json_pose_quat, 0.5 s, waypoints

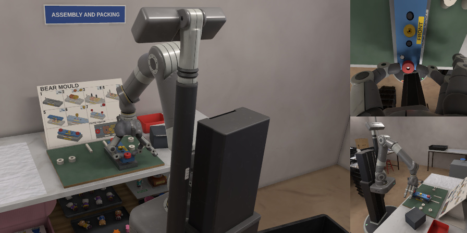R 468 -49 66, 0 0 -100, -22 -97 0, 36, tips 0 -31 158, 30 113 166, 0 28 161, -30 113 166. Base. Camera -639 729 812, 67 -63 -38, -66 -75 6
{"arm": {"position": [0.468, -0.049, 0.066], "rotation": [0.001, 0.994, -0.113, -0.002], "gripper": 0.036, "thumb": [0.000, -0.031, 0.158], "index": [0.030, 0.113, 0.166], "middle": [0.000, 0.028, 0.161], "ring": [-0.030, 0.113, 0.166]}, "base": [0.000, 0.000, 0.000]}

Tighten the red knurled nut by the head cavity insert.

{"arm": {"position": [0.469, -0.050, 0.067], "rotation": [0.000, 0.965, 0.262, 0.000], "gripper": 0.024, "thumb": [0.000, -0.026, 0.158], "index": [0.030, 0.125, 0.157], "middle": [0.000, 0.022, 0.160], "ring": [-0.030, 0.125, 0.156]}}
